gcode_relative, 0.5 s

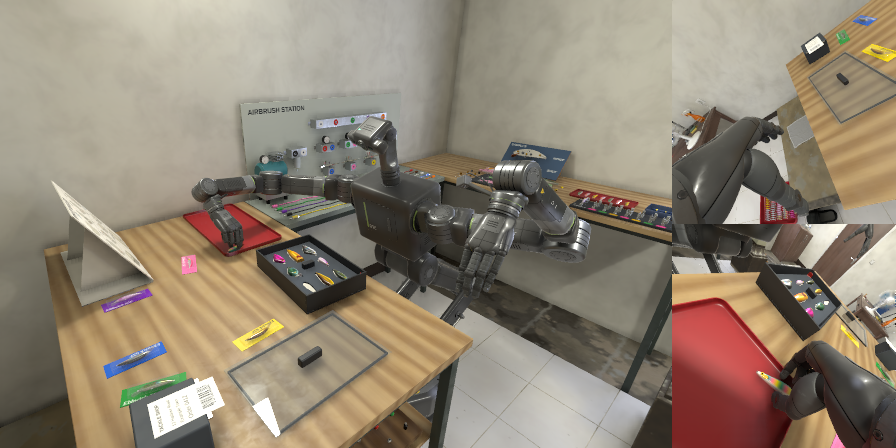R 544 -321 23, 0 0 -100, -30 95 -1, 11, tips 15 29 124, 15 66 125, 6 44 74, -10 40 66, -22 39 59. L 351 491 218, 0 0 -100, -98 -17 0, 96, tips 15 12 123, 21 -106 124, 4 -106 125, -13 -107 122, -28 -104 102. Base. Camera 983 813 625, -57 -71 -41, -78 63 0

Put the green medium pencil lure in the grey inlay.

T1 G91 G1 X0.1 Y-0.7 Z-3.3 A0.0 B0.0 C0.0 S1.7
T1 M100 (thumb) 0.1 4.2 0.0
T1 M100 (index) 0.1 -5.7 0.1
T2 G91 G1 X-0.3 Y-0.2 Z0.2
